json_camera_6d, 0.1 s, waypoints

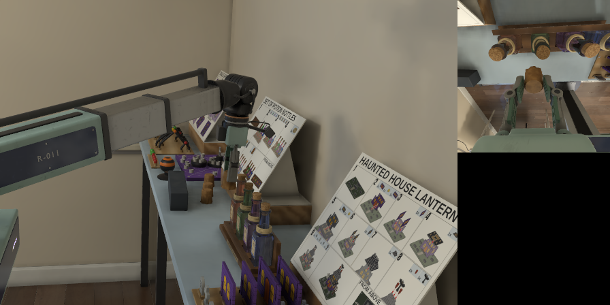R 4 56 1519, -11 96 24, 21 26 -94, 36. Base. Camera 1429, 5 -97 -25
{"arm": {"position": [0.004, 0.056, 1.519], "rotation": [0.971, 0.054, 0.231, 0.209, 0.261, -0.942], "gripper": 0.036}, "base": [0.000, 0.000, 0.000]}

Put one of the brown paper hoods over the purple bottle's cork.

{"arm": {"position": [0.063, 0.041, 1.437], "rotation": [0.975, -0.001, 0.220, 0.214, 0.252, -0.944], "gripper": 0.033}, "base": [0.000, 0.000, 0.000]}
